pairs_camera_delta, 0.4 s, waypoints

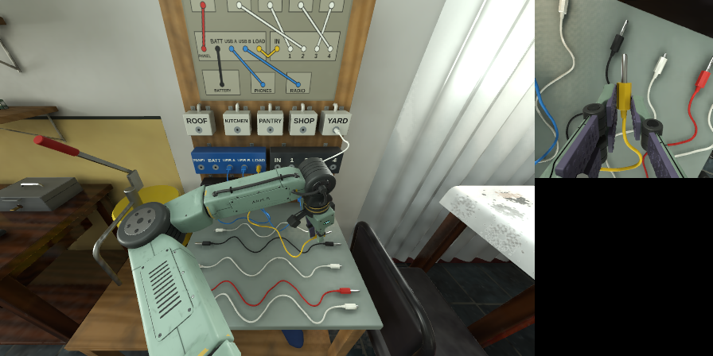R 158 177 561, 20 73 66, 38 56 -74, 15. Base. Head 0 33. Camera 579, 0 -84 -54

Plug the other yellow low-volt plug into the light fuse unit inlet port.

position x=-52 y=-68 z=+19 rotation rx=-1.5 ry=-22.1 rz=-15.2 grip=-15 | head pan=+0.1 tilt=+0.0
